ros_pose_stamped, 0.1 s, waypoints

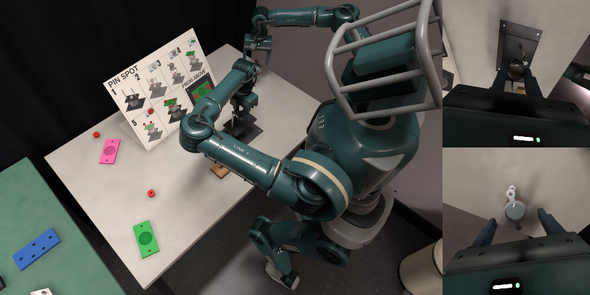R 566 -293 903, 0 0 -100, 83 56 0, 86. L 419 1 922, -1 1 -100, -99 10 1, 33. Base. Camera 1 602 1767, 37 -43 -83, -76 -65 0
right_pose: {position: {x: 0.5659, y: -0.2933, z: 0.9032}, orientation: {x: -0.470, y: -0.882, z: 0.001, w: 0.002}}
right_gripper: {position: 0.0860}
left_pose: {position: {x: 0.4192, y: 0.0012, z: 0.9220}, orientation: {x: 0.669, y: -0.743, z: -0.006, w: 0.000}}
left_gripper: {position: 0.0334}
base: {forward: 0.0000, left: 0.0000, turn_left: 0.000}

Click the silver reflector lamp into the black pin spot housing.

right_pose: {position: {x: 0.5661, y: -0.2933, z: 0.9033}, orientation: {x: -0.470, y: -0.882, z: 0.001, w: 0.002}}
left_pose: {position: {x: 0.4198, y: 0.0005, z: 0.9172}, orientation: {x: 0.666, y: -0.746, z: -0.001, w: -0.004}}
left_gripper: {position: 0.0000}
base: {forward: -0.0006, left: 0.0001, turn_left: 0.000}
